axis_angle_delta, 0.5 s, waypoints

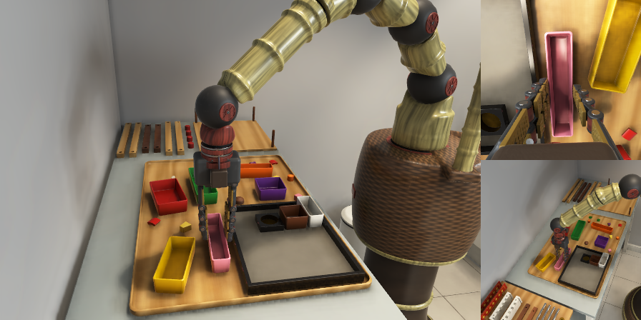R 569 484 914, 0 -1 -100, 95 32 0, 37. Base. Camera 422 1164 1379, 13 -91 -39, -99 -15 3

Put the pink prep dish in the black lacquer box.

position: -0.5 -0.9 5.3; rotation: -0.01 -0.01 -1.00 3.4; gripper: 3.1
base: 0.0 0.0 0.0
